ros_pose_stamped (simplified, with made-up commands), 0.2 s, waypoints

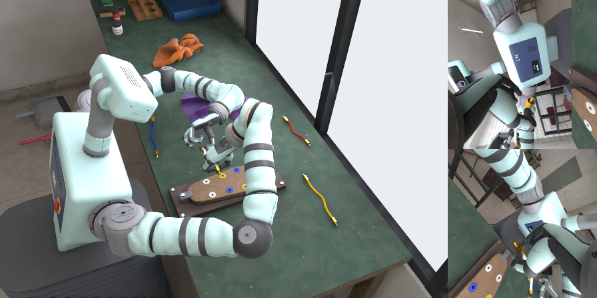R 403 -142 209, 0 17 -99, -100 1 0, 3, tips 16 28 90, 15 48 92, 5 38 53. L 399 -10 157, -34 -83 -44, 92 -21 -32, 19, tips 14 -17 91, 14 -61 91, 5 -37 63. Base. Camera 149 -820 1084, 25 62 -74, 93 -38 0
right_pose: {position: {x: 0.4027, y: -0.1418, z: 0.2092}, orientation: {x: -0.701, y: 0.708, z: 0.061, w: 0.060}}
right_gripper: {position: 0.0030}
right_thumb: {thumb_x: 0.0159, thumb_y: 0.0275, thumb_z: 0.0901}
right_index: {index_x: 0.0154, index_y: 0.0483, index_z: 0.0916}
right_middle: {middle_x: 0.0055, middle_y: 0.0379, middle_z: 0.0527}
left_pose: {position: {x: 0.3994, y: -0.0101, z: 0.1570}, orientation: {x: 0.606, y: 0.594, z: -0.487, w: 0.210}}
left_gripper: {position: 0.0189}
left_thumb: {thumb_x: 0.0136, thumb_y: -0.0173, thumb_z: 0.0906}
left_index: {index_x: 0.0139, index_y: -0.0611, index_z: 0.0914}
left_middle: {middle_x: 0.0050, middle_y: -0.0366, middle_z: 0.0627}
base: {forward: 0.0000, left: 0.0000, turn_left: 0.000}

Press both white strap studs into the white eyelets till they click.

right_pose: {position: {x: 0.4031, y: -0.1415, z: 0.2090}, orientation: {x: -0.701, y: 0.708, z: 0.061, w: 0.060}}
right_gripper: {position: 0.0000}
right_thumb: {thumb_x: 0.0169, thumb_y: 0.0377, thumb_z: 0.0850}
right_index: {index_x: 0.0178, index_y: 0.0375, index_z: 0.0855}
right_middle: {middle_x: 0.0055, middle_y: 0.0379, middle_z: 0.0526}
left_pose: {position: {x: 0.3984, y: -0.0140, z: 0.1546}, orientation: {x: 0.605, y: 0.594, z: -0.487, w: 0.210}}
left_gripper: {position: 0.0145}
left_thumb: {thumb_x: 0.0142, thumb_y: -0.0197, thumb_z: 0.0906}
left_index: {index_x: 0.0143, index_y: -0.0562, index_z: 0.0914}
left_middle: {middle_x: 0.0050, middle_y: -0.0366, middle_z: 0.0628}
base: {forward: -0.0001, left: 0.0002, turn_left: 0.000}
